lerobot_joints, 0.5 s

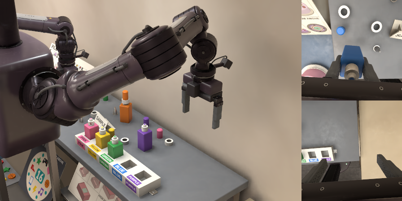R joints 146 50 -139 103 -82 31 131, 463 -320 309, 0 0 -100, 0 -100 0, 110. L joints 108 73 -122 95 -75 4 -74, 446 432 111, 1 0 -100, -11 -99 0, 41. Torso joints 804. Base. Camera -328 -1072 920, 56 69 -46, 78 -63 0
{"right_j1.pos": 146.4, "right_j2.pos": 49.9, "right_j3.pos": -138.5, "right_j4.pos": 103.3, "right_j5.pos": -82.1, "right_j6.pos": 31.5, "right_j7.pos": 130.7, "right_grip.pos": 100, "left_j1.pos": 108.3, "left_j2.pos": 72.7, "left_j3.pos": -121.9, "left_j4.pos": 95.5, "left_j5.pos": -74.7, "left_j6.pos": 3.8, "left_j7.pos": -74.2, "left_grip.pos": 38, "t1.pos": 803.9, "forward.pos": 0.0, "left.pos": 0.0, "turn_left.pos": 0.0}

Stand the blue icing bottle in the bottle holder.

{"right_j1.pos": 146.5, "right_j2.pos": 50.0, "right_j3.pos": -138.6, "right_j4.pos": 103.4, "right_j5.pos": -82.1, "right_j6.pos": 31.4, "right_j7.pos": 130.7, "right_grip.pos": 100, "left_j1.pos": 109.4, "left_j2.pos": 72.4, "left_j3.pos": -120.8, "left_j4.pos": 96.9, "left_j5.pos": -76.9, "left_j6.pos": 4.2, "left_j7.pos": -72.4, "left_grip.pos": 33, "t1.pos": 804.0, "forward.pos": -0.1, "left.pos": 0.2, "turn_left.pos": 0.0}
